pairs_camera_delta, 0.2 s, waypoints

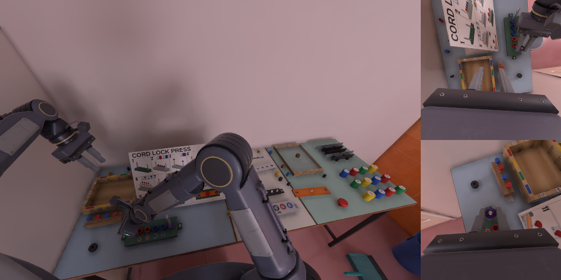R -327 323 578, -64 55 53, 8 -64 77, 22. L -419 89 563, 34 73 60, -3 64 -77, 31. Base. Camera 735, 0 -77 -64

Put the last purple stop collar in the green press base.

R: position x=+1 y=+4 z=+3 rotation rx=+0.1 ry=+0.1 rz=-0.1 grip=-22 | L: position x=+1 y=+0 z=+0 rotation rx=+0.1 ry=+0.5 rz=+0.1 | base forward=+1 left=+0 turn_left=+0.0
